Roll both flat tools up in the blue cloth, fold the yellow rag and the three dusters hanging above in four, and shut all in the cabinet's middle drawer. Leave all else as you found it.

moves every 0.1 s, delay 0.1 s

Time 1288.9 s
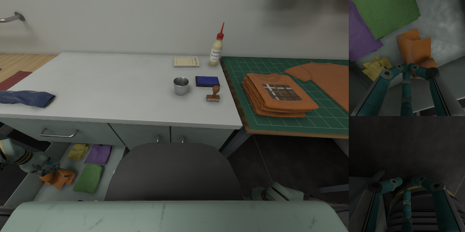C551 R606695261500600500451500413024t500480647i518510646m483510647e642582233 L339669294507600502495502400000t500511647i505497648m495496648e367594233 E500552

L501516512509499501500
L501516511509499501500
L501517511509500501500
L501516510508500501500
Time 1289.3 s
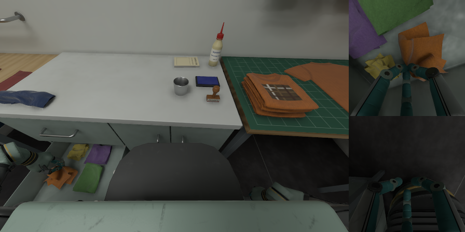C551 R606695261500600500451500413024t500480647i518510646m483510647e641582233 L339674297506599510496510401000t500511647i505497648m495496648e370598233 E500552

L500516510507500501500
L500514509507500501500
L501512507506500501500
L501508505
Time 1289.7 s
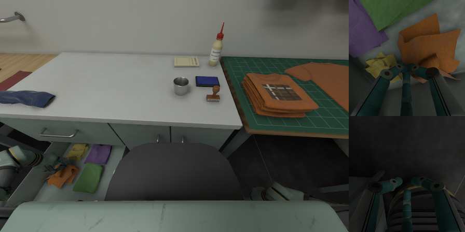C551 R606695261500600500451500413024t500480647i518510646m483510647e641582233 L339680301505598519495519402000t500511647i505497648m495496648e374604234 E500552

L501504503
L500501502501500501500
hold
hold
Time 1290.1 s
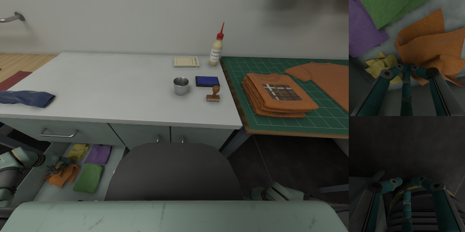C551 R606695261500600500451500413024t500480647i518510646m483510647e641582233 L339681302504598521495521402000t500511647i505497648m495496648e375606234 E500552

hold
L500496498
L500493497499500499500
L501488496498500499500
L501483495496500499500
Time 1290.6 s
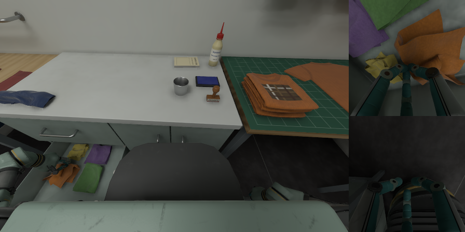C551 R606695261500600500451500413024t500480647i518510646m483510647e641582233 L339680302505598520495520402000t500511647i505497648m495496648e374605233 E500552

L502480493495500499500
L502477490494500499500
L502476489494500498500
L502476488494500498500
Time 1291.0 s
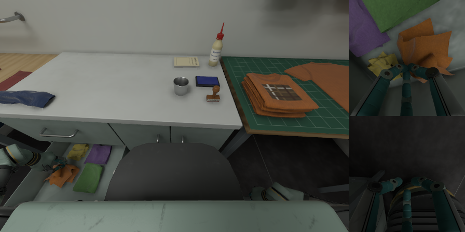C551 R606695261500600500451500413024t500480647i518510646m483510647e641582233 L340673299506599514495514401000t500511647i505497648m495496648e371600231 E500552

L502476487493500498500
L502476486492501499500
L502476485491501499500
L501477484491501500500e490482498
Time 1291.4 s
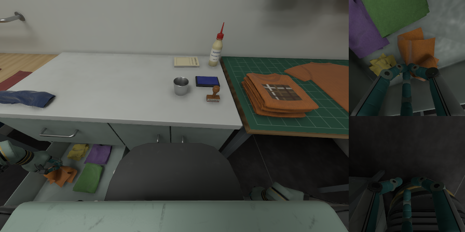C551 R606695261500600500451500413024t500480647i518510646m483510647e642582233 L340667295507599507495507400000t500511647i505497648m495496648e368595230 E500552

L502477484490500500500e491481497
L502478482490500500500
L501479482490500500500
L501481480490501499500
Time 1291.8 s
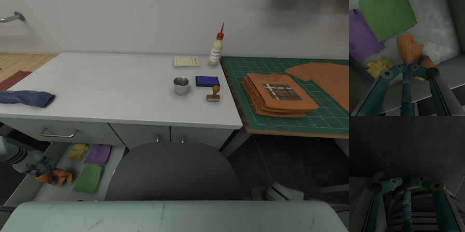C551 R606695261500600500451500413024t500480647i518510646m483510647e642582233 L341659289507600495495495400000t500511647i505497648m495496648e364586229 E500552

L501484480490501499500m523514483
L500486479490501500500
L501489479490500500500
L500490478490500500500
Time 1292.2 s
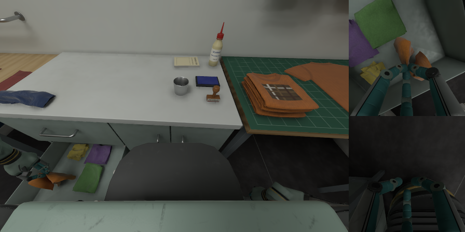C551 R606695261500600500451500413024t500480647i518510646m483510647e642582233 L341654282508598484494484401000t500511647i505497648m495496648e362580228 E500552

L500491477490500500500
L500492476490501500500
L500493475491501501500
L500494476491500501500
